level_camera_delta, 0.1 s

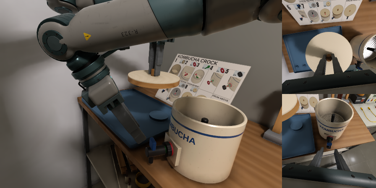R 3 227 347, 53 83 16, 30 0 -96, 45. L 62 136 634, 0 100 1, 61 0 -79, 22. Base. Camera 355, 2 35 94, 100 -6 0

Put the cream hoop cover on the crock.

R500500500 L536483434499500500478
